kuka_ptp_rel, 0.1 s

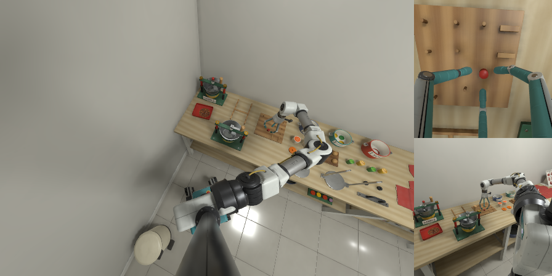R joints 47 87 -66 63 -83 71 45, 391 -706 846, 0 -1 -100, -35 94 0, 52, tips 0 -32 199, 28 16 200, -28 16 200. Torso joints 389. Camera 47 -32 1890, 38 -12 -92, -32 -95 -1

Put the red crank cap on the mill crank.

PTP_REL {A1 -0.43, A2 -0.32, A3 -0.17, A4 -0.38, A5 0.21, A6 -0.60, A7 -0.18}
GRIP(51.9)
